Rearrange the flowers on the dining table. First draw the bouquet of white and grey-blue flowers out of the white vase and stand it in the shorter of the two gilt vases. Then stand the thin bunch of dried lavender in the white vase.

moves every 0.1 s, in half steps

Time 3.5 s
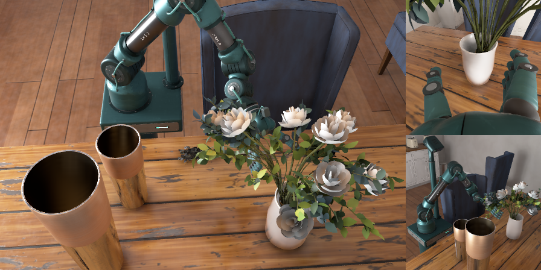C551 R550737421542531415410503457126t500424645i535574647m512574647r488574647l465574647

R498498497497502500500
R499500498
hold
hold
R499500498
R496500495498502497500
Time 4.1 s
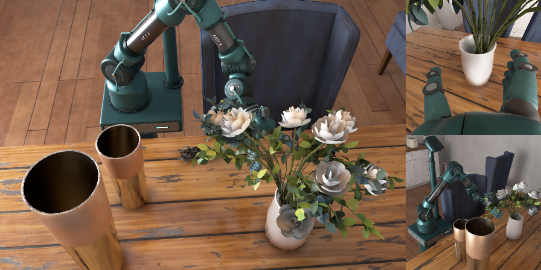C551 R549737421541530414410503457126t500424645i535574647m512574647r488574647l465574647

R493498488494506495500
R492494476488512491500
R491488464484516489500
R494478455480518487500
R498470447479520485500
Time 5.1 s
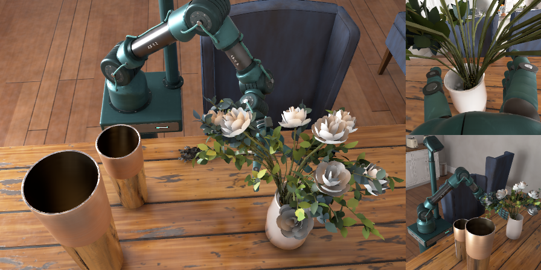C551 R549728400523507403403510478126t500424645i535574647m512574647r488574647l465574647

R508504467
R506504471
R504504475
R504502482
R504502489
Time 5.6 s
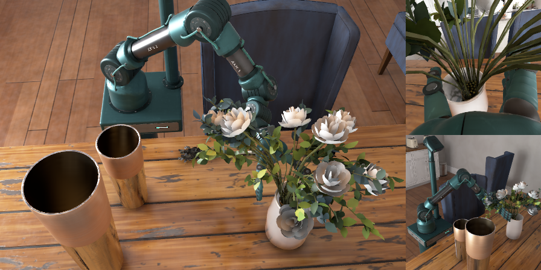C551 R550729394523507403403510478126t500424645i535574647m512574647r488574647l465574647

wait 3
Rt500503500i500497500m500497500r500497500l500497500
Rt500505500i500495500m500495500r500495500l500495500
hold
Rt500504500i500496500m500496500r500496500l500496500
Rt500503500i500496500m500496500r500496500l500496500
Rt500503500i500496500m500496500r500496500l500496500
Ri500496500m500496500r500496500l500496500
Rt500503499i500496499m500496499r500496499l500496499
Rt500503499i500496499m500496499r500496499l500496499
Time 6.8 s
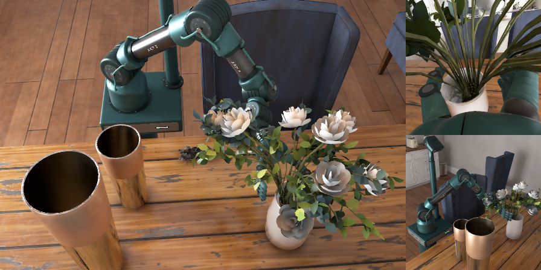C551 R551729393523507403403510477110t500433645i535562647m512562647r488562647l465562647

Rt500503500i500496500m500496500r500496500l500496500
Rt500503500i500495500m500495500r500495500l500495500
Rt500504500i500494500m500494500r500494500l500494500
Rt500504500
Rt500504499i500495500m500495500r500495500l500495500
Rt500504499i500494500m500494500r500494500l500494500
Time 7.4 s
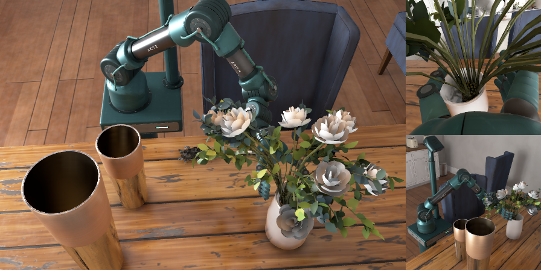C551 R551729393523507403403510477098t500438645i535554646m512554646r488554646l465554646

Rt500504499i500494500m500494500r500494500l500494500
Rt500499500i500494500m500494500r500494500l500494500
Rt500499500i500494500m500494500r500494500l500494500
Ri500494500m500494500r500494500l500494500
Ri500494500m500495500r500495500l500495500
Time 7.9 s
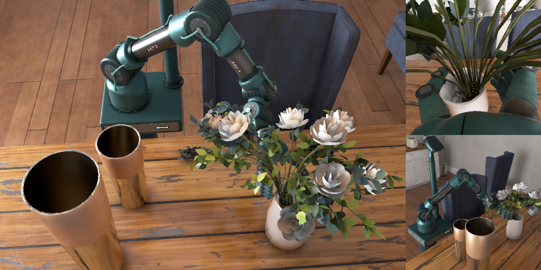C551 R551729393523507403403510478089t500438644i535545646m512545646r488545646l465545646

Ri500495500m500495500r500495500l500495500
Ri500495500m500495500r500495500l500495500
Ri500500501m500495500r500495500l500495500
Ri500501500m500495500r500495500l500495500
Rm500495500r500495500l500495500
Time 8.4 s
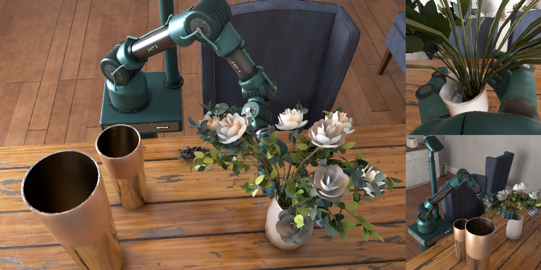C551 R551729393523507403403510477082t500438644i535542647m512539646r488539646l465539646

Rm500495500r500495500l500495500
Rm500495500r500495500l500495500
Rm500495500r500495500l500495500
Rm500501500r500495500l500495500
Rm500502500r500495500l500495500
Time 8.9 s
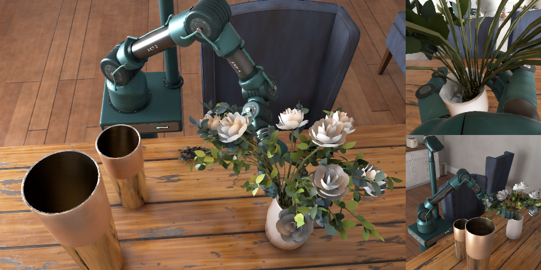C551 R551729393523507403403510477076t500438644i535542646m512533647r488532646l465532646

Rm500502500r500495500l500495500
Rr500500501l500495500
Rr500501500l500495500
Rl500495500
Rt500507500i500499500r500499499l500501500
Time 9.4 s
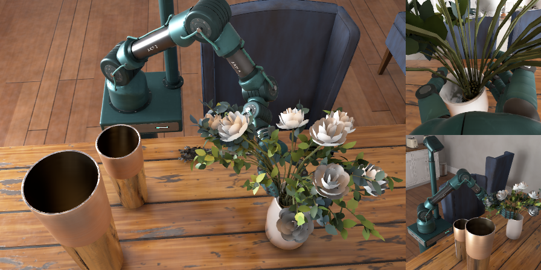C551 R551729393523507403403510477076t500438644i535542646m512535646r488530647l465526647

Rt500519501i500496500m500496500r500495499l500498499
Rt500532499i500491499m500491499r500490498l500493498
Rt500542494i500486498m500486497r500486497l500487496
Rt500541492i500487498m500487497r500485496l500484495
Rt500539492i500487498m500485497r500481495l500479494
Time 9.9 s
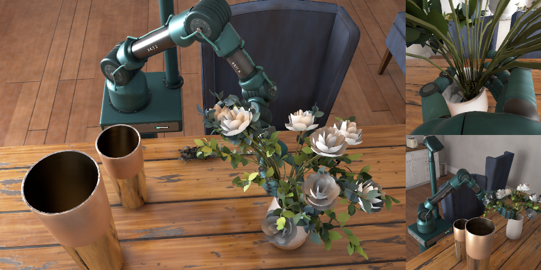C551 R550730393523507403403509478050t500458644i535533645m512527645r488524645l465524646

Rt500534491i500488499m500485498r500481496l500477494
hold
Rm500486497l500477493
hold
hold
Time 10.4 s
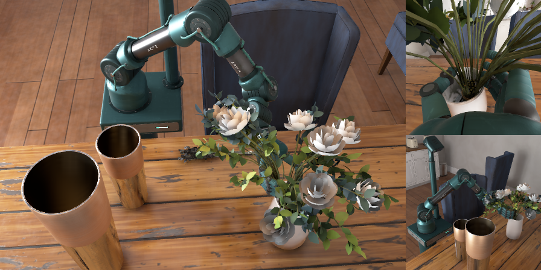C551 R550730393523508403403508478048t500457644i535531646m512526646r488523646l465523647

R503492498
R506486498500500497500
R510474497501500502500
R515464497501498504500
R518450494502498506500
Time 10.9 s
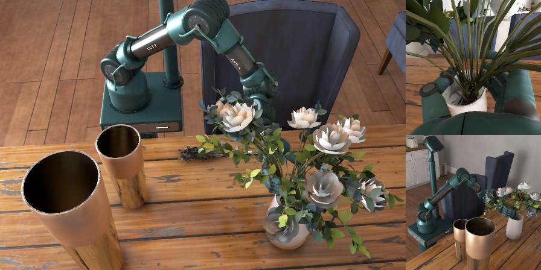C551 R552726393523509403403505478048t500457644i535531646m512526646r488522646l465523646

R518438494503496508500
R520426493502494509500
R518420491502492509500
R517414493500488507500
R514408495502484506500
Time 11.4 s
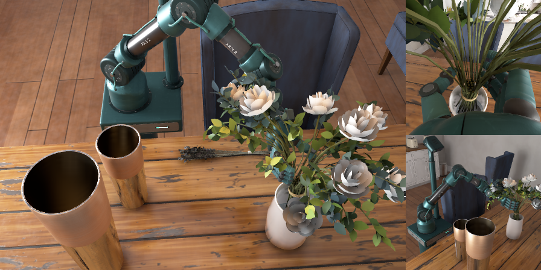C551 R557709391527513405404497473048t500457644i535531646m512525646r488522646l465522646

R509402496501480504500
R506396495500478503500
R503392498500478500500
R502394499500478497500
R500404500499478496500
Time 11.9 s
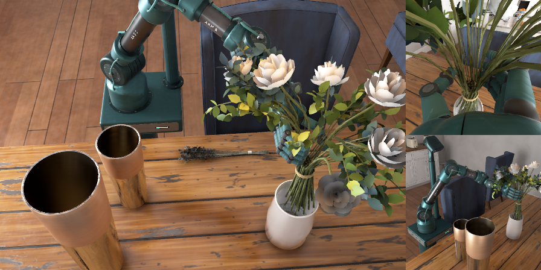C551 R558684390542515411410492457048t500457644i535530646m512525646r488522646l465522646

R500420500498480494500
R497444500499486496500
R498462501500492497500
R498480501499496498500
hold
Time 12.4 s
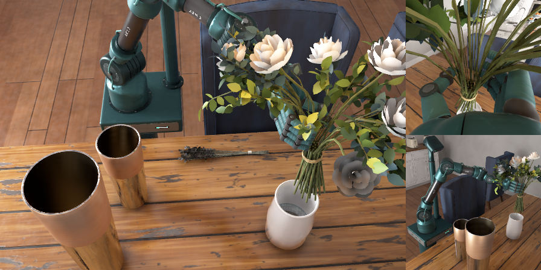C551 R558670390552514415415493447048t500457644i535531646m512525646r488521646l465521646

hold
R500500500500500500500
hold
hold
R487496500501498502500
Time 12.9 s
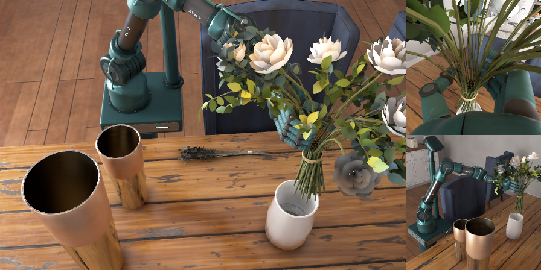C551 R558671390552514415415493447048t500457644i535531646m512525646r488521646l465521646

R469496498500496503500
R440490497498494504500
R417490499498492504500
R392484505500490503500
R376484510501488504500
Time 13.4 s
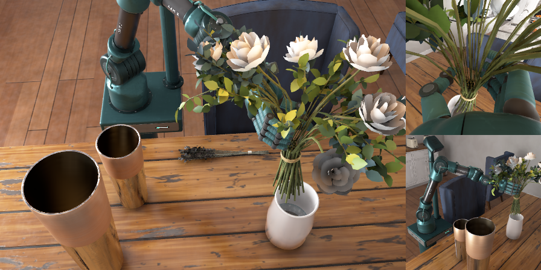C551 R543669390556515418419490443048t500457644i535531646m512525646r488521646l465521646

R372484515500488503500
R369488517500488503500i500489498r500484495
R369490522501488502500
R371490523501490502500
R374490528501490502500
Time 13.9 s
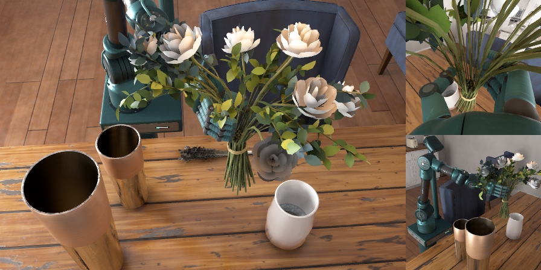C551 R511666395563516424425488435048t500457644i535531646m512525646r488521646l465521646

R375484530502490499500
R380472529502492499500
R385460526502492499500
R389446525499492498500
R392436525499492498500
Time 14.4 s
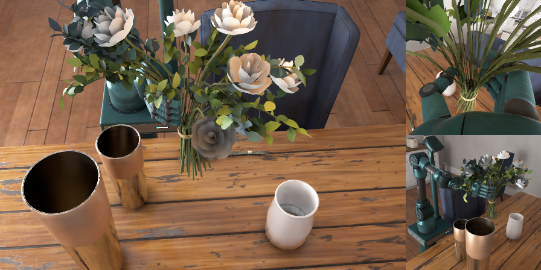C551 R481658402568516429430488430048t500457644i535531646m512525646r488521646l465521646

R395428526499494498500
R396426527500494500500
R394440528504492502500
R392458532508492507500
R399480532511494512500
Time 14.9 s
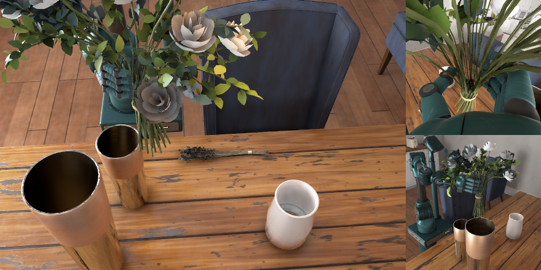C551 R455643410572518433434488426048t500457644i535531646m512525646r488521646l465521646

R412496533513494515500
R433508524512496513500
R456510515510498510500
R479506505
hold
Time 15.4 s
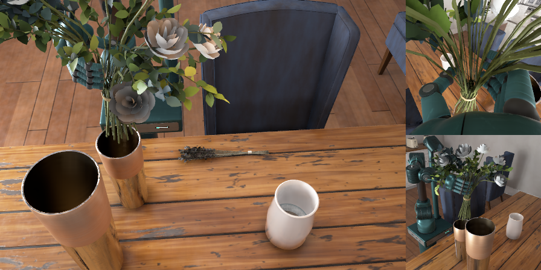C551 R440644416571530437437488423048t500457644i535531646m512525646r488521646l465521646

hold
hold
R497504500
R496508501
R491518502
